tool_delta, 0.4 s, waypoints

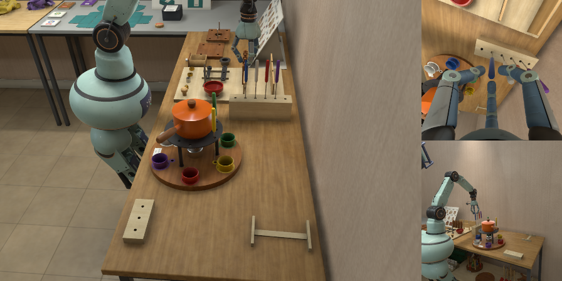R 118 632 1297, -2 100 -8, 95 0 -31, 28, tips 0 -22 146, 19 11 146, -19 11 146. Base. Camera 882, -2 62 79, 100 3 0

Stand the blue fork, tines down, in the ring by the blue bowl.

R499500507500500500498t500502500i498499500m502499500 B500500500
